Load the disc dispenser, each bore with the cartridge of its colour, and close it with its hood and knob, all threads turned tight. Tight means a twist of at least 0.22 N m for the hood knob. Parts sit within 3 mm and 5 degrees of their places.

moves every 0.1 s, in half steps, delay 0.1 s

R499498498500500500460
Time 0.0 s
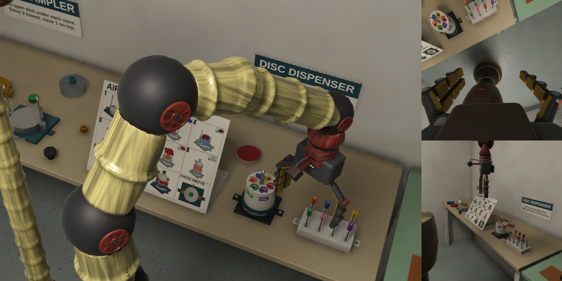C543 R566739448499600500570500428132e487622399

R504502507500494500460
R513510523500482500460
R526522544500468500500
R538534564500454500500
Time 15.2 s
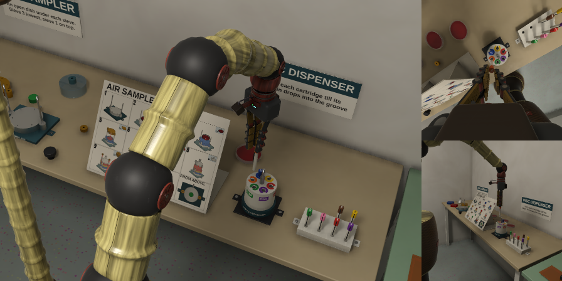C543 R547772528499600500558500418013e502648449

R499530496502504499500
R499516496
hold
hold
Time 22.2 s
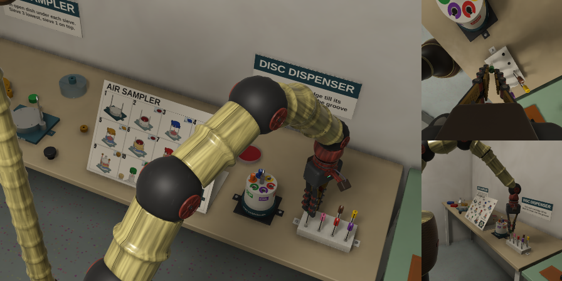C543 R588800500499600500583501556013e529663444

R499392498500516500500
R492384500498518501500
R467390514500522500500
R436410530501526502500
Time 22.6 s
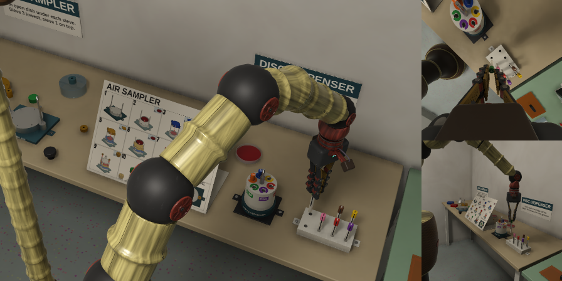C543 R588779500500600500588500547013e523652439

R406446543499526502500
R392478551499526502500
R387498555501526502500
R390500552502524501500
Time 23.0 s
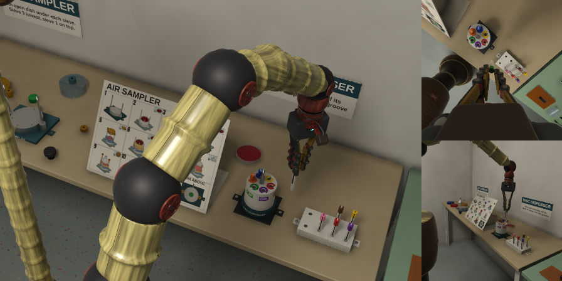C543 R571767509500600499595500530013e511645439

R406510541501522502500
R428524530501522502500
R457540517501518502500
R483544505502512501500
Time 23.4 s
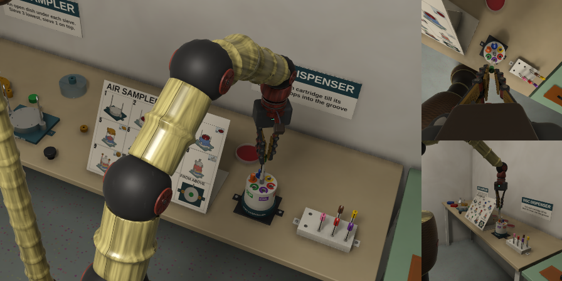C543 R551769519500600499599500513013e503644443

R498532499502506501500
R501516496
hold
R499498496
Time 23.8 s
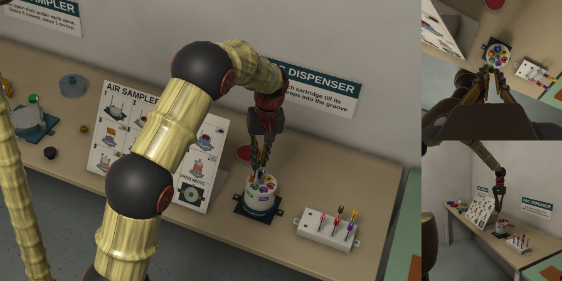C543 R549777520499600500600501507013e504647446

hold
hold
hold
hold
R499502498
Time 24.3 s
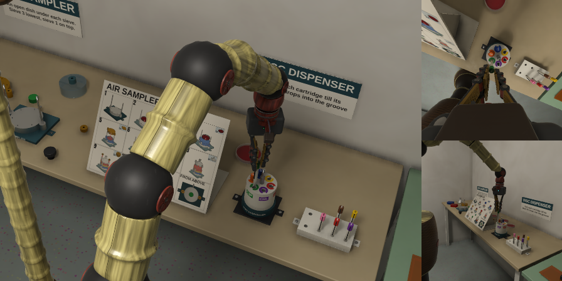C543 R549777520499600500600501507013e504647446

R499506498
R499514498
R499520498
R499538496
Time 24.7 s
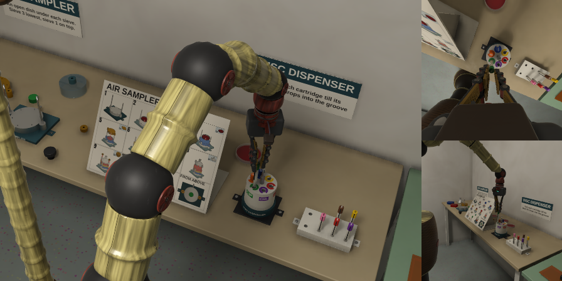C543 R549780520499600500600501507013e504649447

R501552496
R501564496
R501564496
R499548496
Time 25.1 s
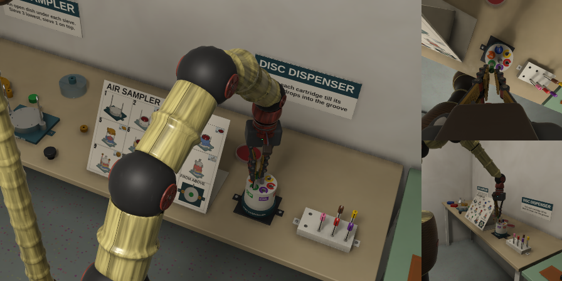C543 R549790520499600500600501507013e507653451

R499528498
R499510496
hold
hold
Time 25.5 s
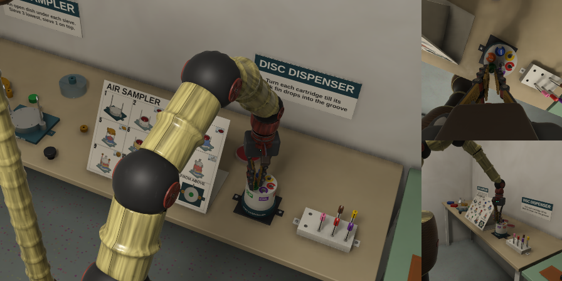C543 R549798520499600500600501507013e508657453

R501496496501500502500
hold
hold
R499498496500500500510
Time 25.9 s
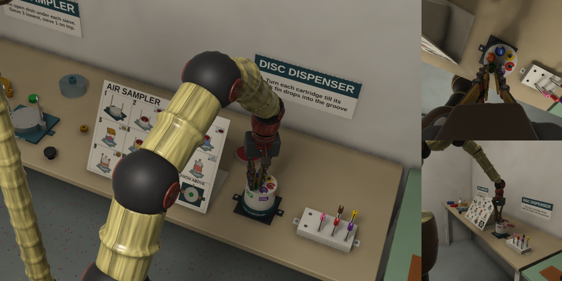C543 R549798520499600501600501507013e509657453

R499498496500500500506
hold
hold
R499496498
hold
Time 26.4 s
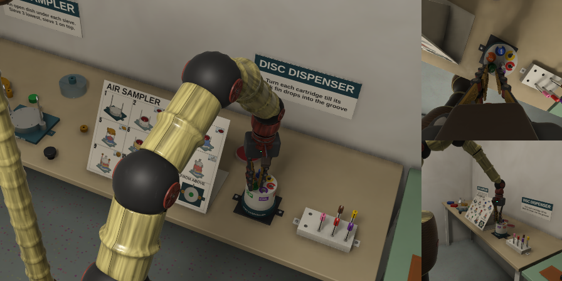C543 R549798519499600500600501507020e508657453

hold
hold
R499470498
R501444498
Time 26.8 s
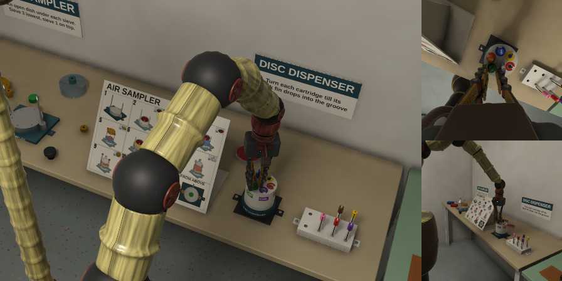C543 R549797520498600500600502507019e508656453

R505416496
R513414488500498500500
R549436475500490500500
R585474458498480501506
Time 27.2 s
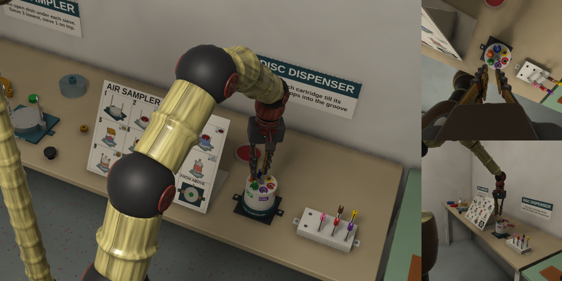C543 R551782519499600501600501509019e506650447

R612498448498476501500
R617506446499476498500
R613508445499474498500
R611508444499474498500
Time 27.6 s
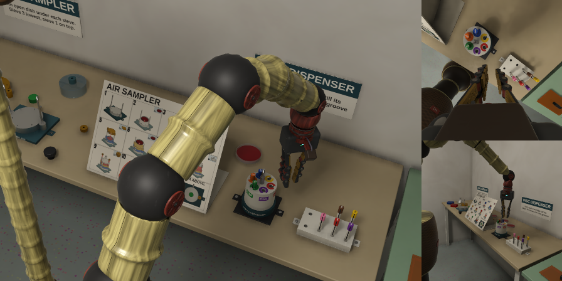C543 R576782507498600500596502528025e518653443

R610508442499474498500
R612508443499476498500
R615508445499476496500
R611512446499476496500
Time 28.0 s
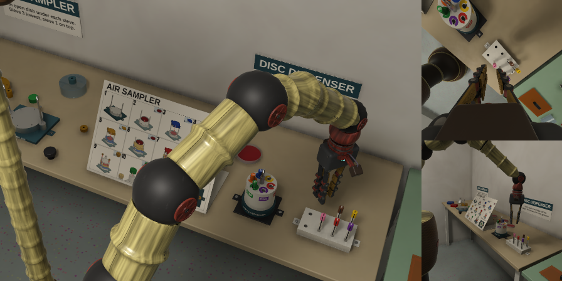C543 R600785495498600499589502545025e531659439

R593526453501480498500
R569542465501484498500
R538552480499490498500
R514548492
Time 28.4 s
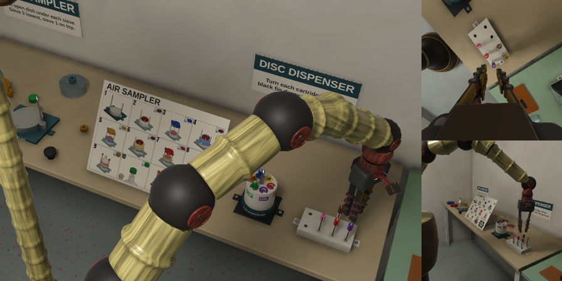C543 R615791488499600500583501555025e540666437

R500532500
R498518499
hold
R498500499
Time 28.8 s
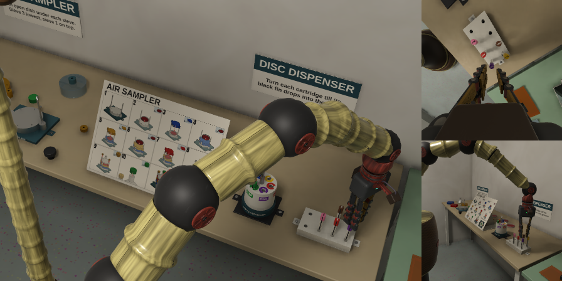C543 R616798488499600499583501556025e543671438

R498496501
hold
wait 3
R496496501
hold
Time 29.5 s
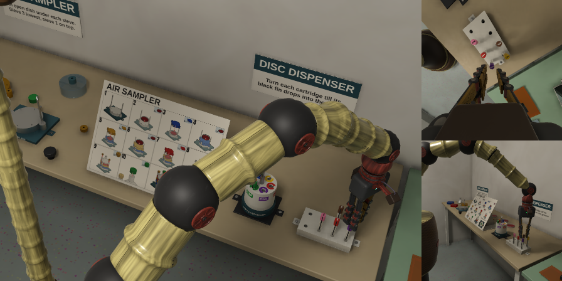C543 R616798488499600499583501556025e543671438

hold
hold
R498516499
R498534499500500500484
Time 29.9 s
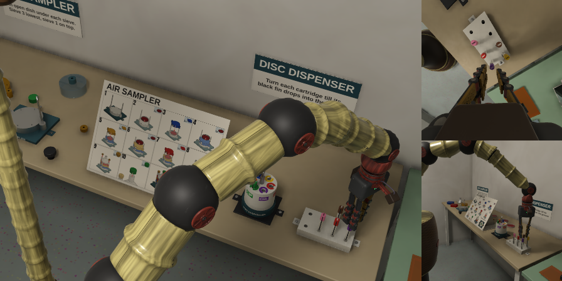C543 R616798488499600500583501556025e543671438

R498532499
R500514500
hold
hold
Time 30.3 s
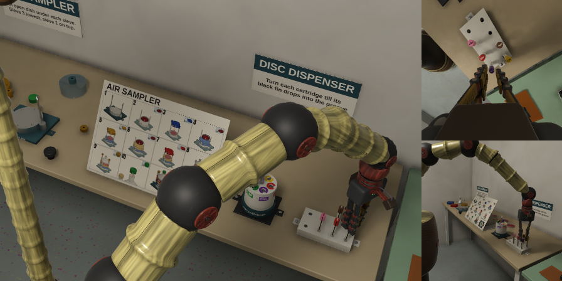C543 R616804488499600499583501556018e544674440

hold
hold
hold
R500496500500500500490
Re509504508
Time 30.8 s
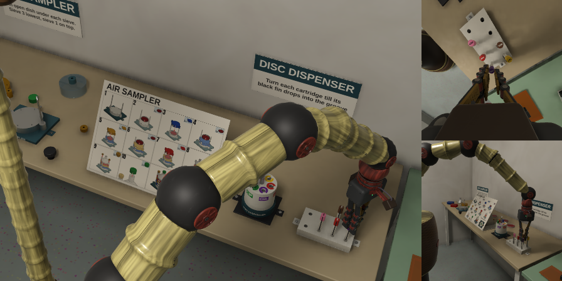C543 R615804488499600499583501556013e544674440

R498496499
hold
R498494499
R498472499
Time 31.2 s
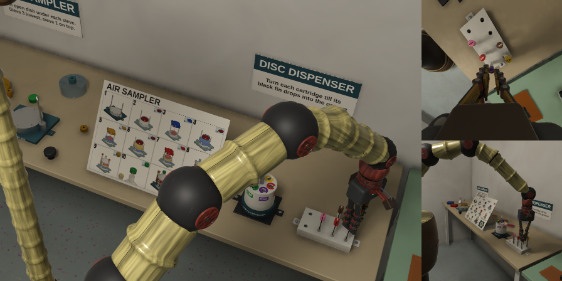C543 R615804488499600499583501556013e544674440

R498446499502498499500
R499418498502492499500
R497400497500488500500
R494382500498484501500
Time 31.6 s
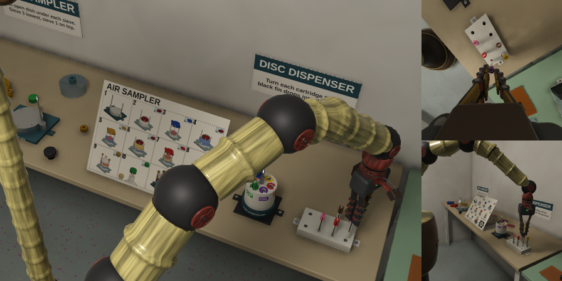C543 R616792488500600500581500559013e542668438

R483376505498480501500
R451394523498478501500
R414424540498476501500
R388462552498478501500
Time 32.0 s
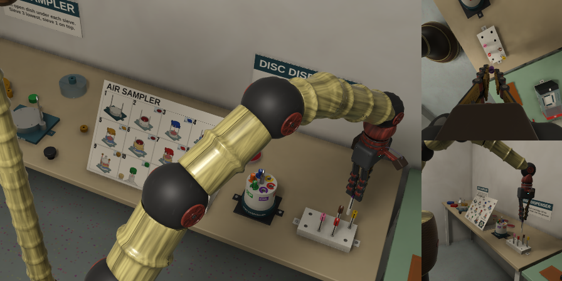C543 R609770491500600500572500569013e534656435

R380486559501480502500
R377500558501482502500
R377498558501482502500
R377496558501482502500
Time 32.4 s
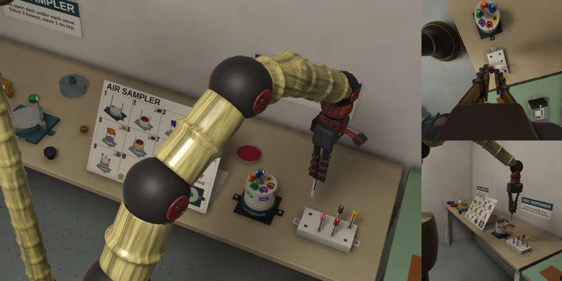C543 R584767504501600499561500579013e520648438

R381498555501482502500
R395508548501482502500
R415522538501482502500
R451538523501484502500
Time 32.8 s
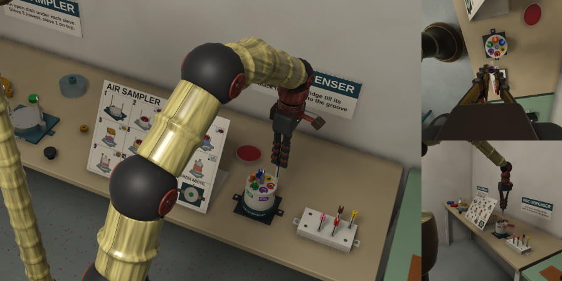C543 R561768516501600499550501586013e508645442

R481544508502488501500
R498534499502494501500
R501518496
hold
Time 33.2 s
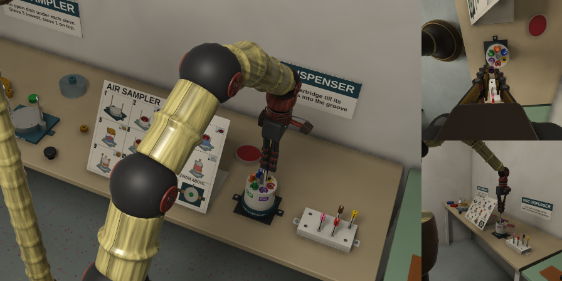C543 R557777518500600499544501590013e507648446

hold
hold
hold
R501498498
hold
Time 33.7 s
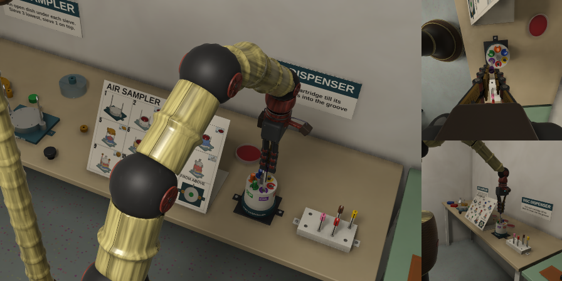C543 R556777518500600499544501590013e507648446

R501498496
R503498495
hold
hold
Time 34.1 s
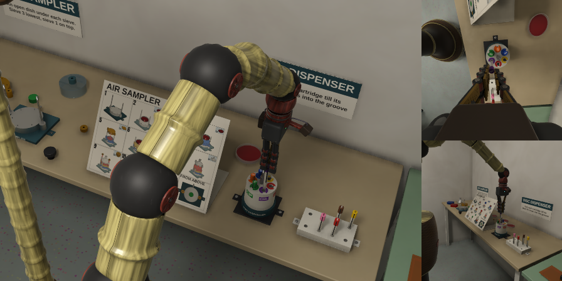C543 R557777518500600499544501590013e508648446

hold
R497500497
R493504498
R493512498
R498520499
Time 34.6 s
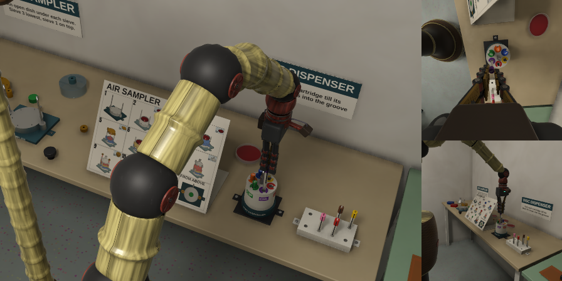C543 R556778518500600499544501590013e508649446

R503538497501498502500
R505554496502498506500
R505564494504500505500
R503564495
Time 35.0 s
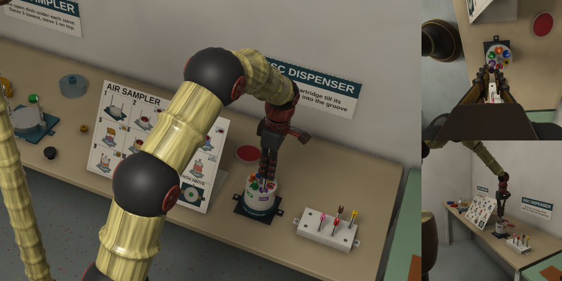C543 R556786518498600499543501590013e510653449

R501548496502500501500
R499528496
R501510498500500500500
hold
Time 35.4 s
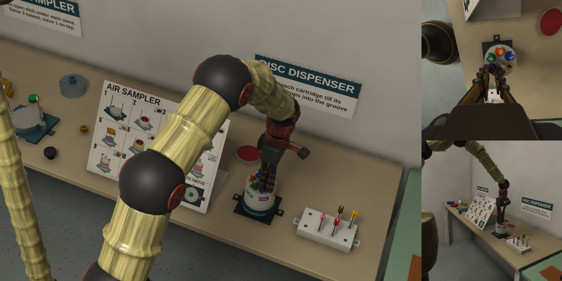C543 R557797518496600501543501590013e513658452

hold
R499496496
R499496496500500500510
R499496496500500500506
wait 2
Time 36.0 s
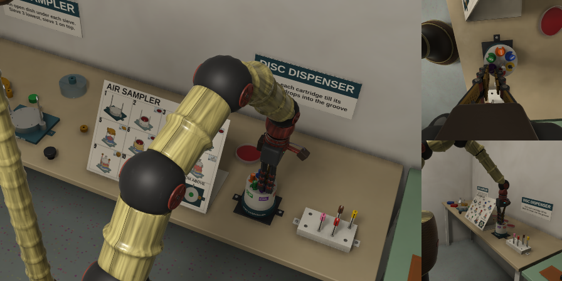C543 R557798518497600501543501590013e514659452

hold
hold
hold
hold
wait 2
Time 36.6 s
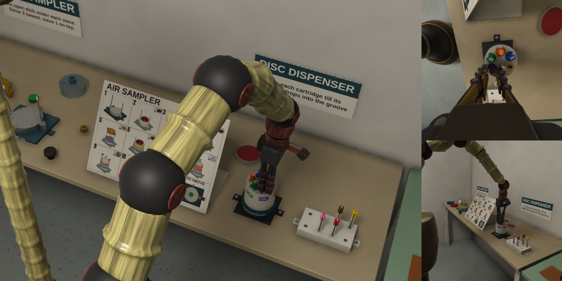C543 R557798518497600501543501590019e514659452

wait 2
R499466496
R501436496
R510410493502504499500
R525410484500508500506
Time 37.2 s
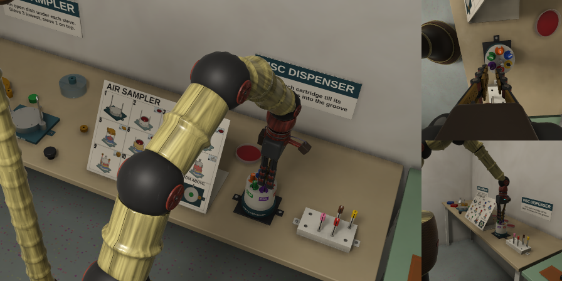C543 R557790517497600501544501590019e512655450

R563442466499518498500
R602488449498530499500
R623514438498536501500
R625516437499538498500
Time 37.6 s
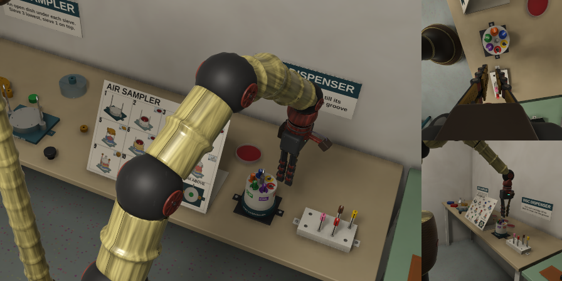C543 R572781510498600501558501582020e515651444

R620512435499538496500
R616514434499536496500
R602528442498532499500
R583544456499526498500
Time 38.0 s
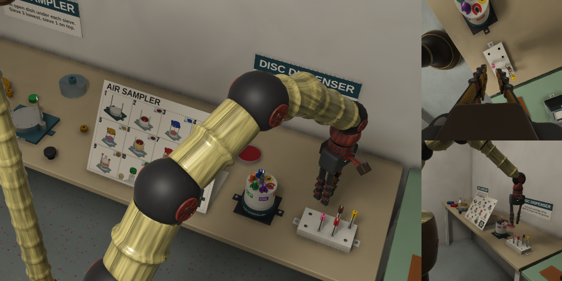C543 R597785497498600500577501564025e528657440

R550554472499516496500
R521554485
R503536497499502498500
R498518499
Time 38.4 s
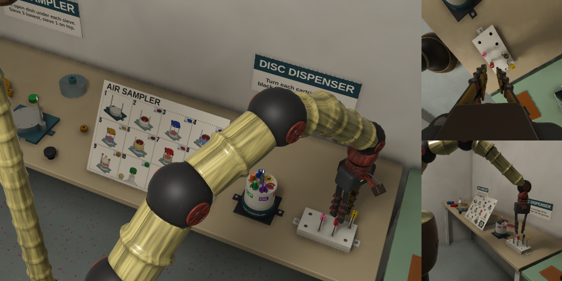C543 R607797492499600500583501556025e537666440

R498504501
hold
hold
hold
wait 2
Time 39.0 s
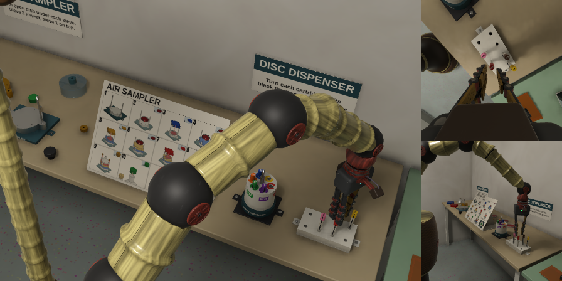C543 R606798492499600500583501556025e538667440

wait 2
R498516499
R498534501500500500484
R498532499
R500514500
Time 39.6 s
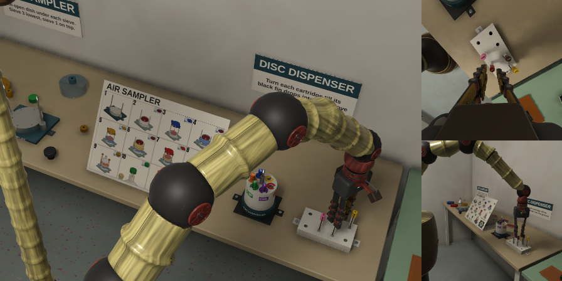C543 R606803492499600499583501556025e539670441

hold
R497498497
hold
hold
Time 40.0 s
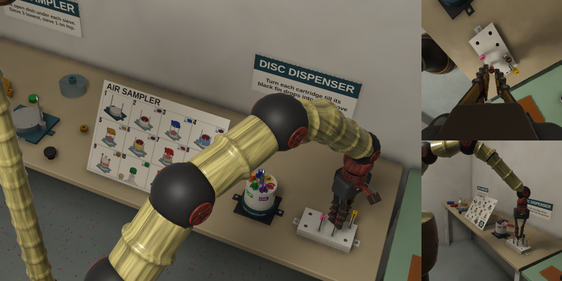C543 R606804492499600500583501556013e540671442

hold
hold
R498474499500500500490
R498450499500498500500
R499428498499486498500
